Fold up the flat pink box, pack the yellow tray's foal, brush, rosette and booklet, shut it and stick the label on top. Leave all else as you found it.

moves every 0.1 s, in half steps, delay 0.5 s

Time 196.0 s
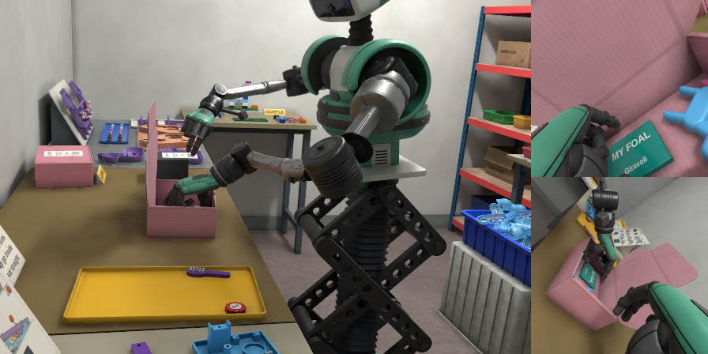C515 R453590657467589468501466406050t515514624i524579625m507580626r490540566l479539559e531543747 L454616584474596497596526511042t516484607i521399626m506456574r490460565l478460559e537563516

L503408488498508498500e499456474
L507426476498516498500e514450463
L510458459498526496500
L515488445496534494500
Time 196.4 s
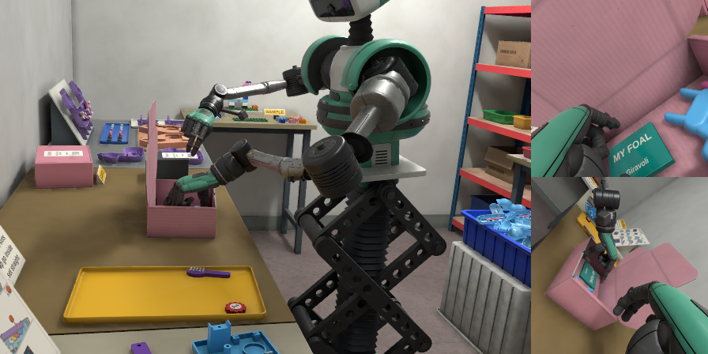C515 R453590657467589468501466406050t515514624i524579625m507580626r490540566l479539559e531543747 L454614584474597497596526511042t516484607i521399626m506456574r490460565l478460559e537563516

L517504439496538496500
L517506441498538496500
L517506441498538494500
L515508441496538494500
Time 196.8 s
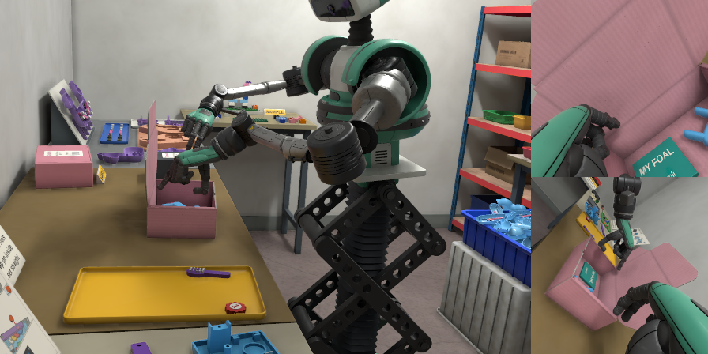C515 R453590657467589468501466406050t515514624i524579625m507580626r490540566l479539559e531543747 L455597581475597498597525502042t516484607i521399626m506456574r490460565l478460559e537555511

L515508439496538496500
L517508439498538496500
L515508439496538496500
L515508441496538494500
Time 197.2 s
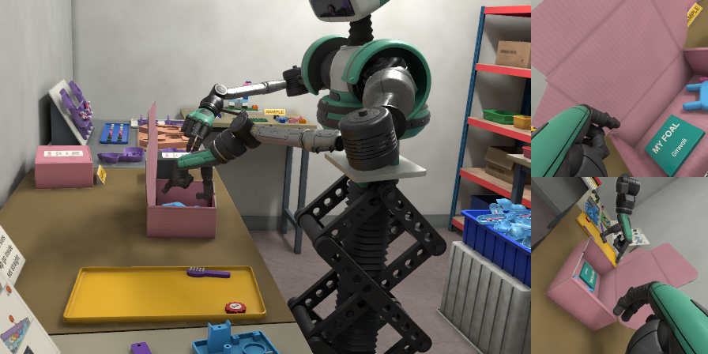C515 R453590657467589468501466406050t515514624i524579625m507580626r490540566l479539559e531543747 L458598570478598501595522479042t516484607i521399626m506456574r490460565l478460559e550545502

L515506441496538494500
L517506441496538494500
L517508443496538496500
L515508443498540496500
